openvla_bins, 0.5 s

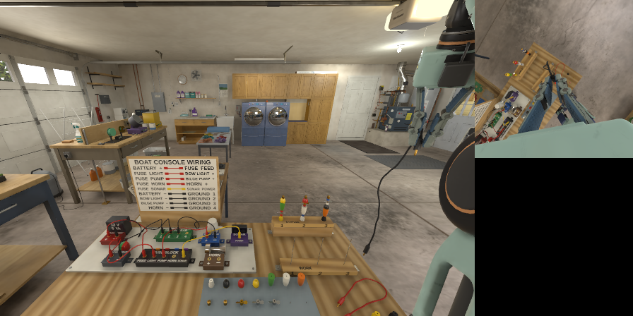R 427 -49 393, 22 79 56, 76 22 -61, 11. Base. Camera 681, 0 -94 -34

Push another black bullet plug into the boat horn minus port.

128 128 128 128 128 128 0 128 128 128
